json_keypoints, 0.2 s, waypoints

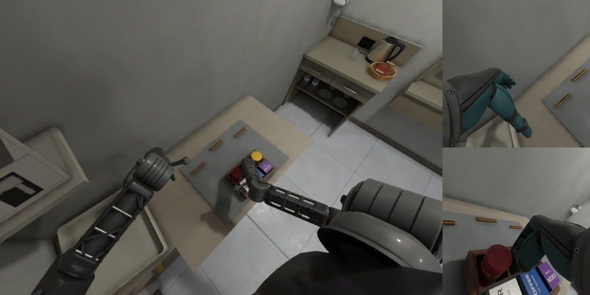R 352 -337 132, 26 -13 -96, 71 -65 28, 0, tips 21 44 80, 17 47 124, 6 43 74, -10 40 66. L 517 -50 357, 0 0 -100, -98 18 0, 96, tips 15 12 123, 21 -106 124, 4 -106 125, -13 -107 122. Base. Camera 207 -44 927, 34 -33 -88, -69 -72 0
{"right": {"points": [320.4, -321.7, 246.3, 344.8, -330.9, 128.7, 359.0, -343.8, 134.3], "thumb": [21.2, 43.9, 80.3], "index": [17.5, 46.5, 124.0], "middle": [6.3, 43.4, 74.3], "ring": [-10.2, 40.0, 66.4]}, "left": {"points": [517.2, -50.1, 477.2, 460.0, -39.7, 357.3, 574.2, -60.1, 357.1], "thumb": [15.1, 12.0, 123.1], "index": [21.1, -105.7, 124.2], "middle": [4.0, -106.3, 125.3], "ring": [-12.5, -106.9, 121.6]}, "base": [0.0, 0.0, 0.000]}

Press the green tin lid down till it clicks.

{"right": {"points": [318.4, -356.6, 246.4, 342.8, -365.7, 128.8, 357.0, -378.6, 134.5], "thumb": [21.8, 43.7, 80.4], "index": [17.5, 48.6, 125.1], "middle": [6.3, 43.4, 74.2], "ring": [-10.3, 40.0, 66.3]}, "left": {"points": [517.0, -50.5, 476.9, 459.8, -40.0, 357.0, 574.0, -60.4, 356.9]}, "base": [-0.2, 0.0, 0.000]}
